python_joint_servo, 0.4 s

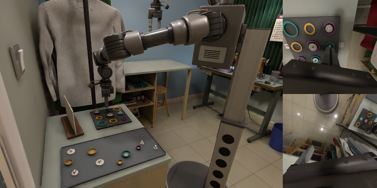R joints 153 -4 -135 100 -27 54 -160, 456 -24 488, 0 0 -100, 0 100 0, 110. L joints 73 39 -95 74 -71 -8 -13, 557 358 57, 0 0 -100, 68 -73 0, 4. Torso joints 899. Base. Camera -74 1021 504, 47 -80 -38, -85 -52 3
right.servo_j([2.672, -0.077, -2.363, 1.752, -0.474, 0.941, -2.792])
right.gripper.move(0.110)
left.servo_j([1.275, 0.678, -1.655, 1.286, -1.245, -0.145, -0.232])
left.gripper.move(0.004)
torso.move(0.899)
base.move(0.000, 0.000, 0.000)

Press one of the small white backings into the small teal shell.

left.servo_j([1.246, 0.665, -1.663, 1.247, -1.210, -0.149, -0.258])
left.gripper.move(0.000)
